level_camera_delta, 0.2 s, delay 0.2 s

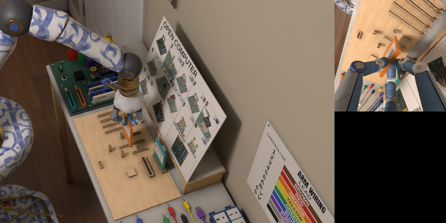R -33 1362 1029, 0 100 0, 92 0 40, 2, tips 0 -11 145, 6 6 143, -6 6 143. Base. Camera 1516, 5 78 62, 100 -6 0

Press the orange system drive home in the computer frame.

R431497579500500501520t500527481i480480481m521479479 B500500500
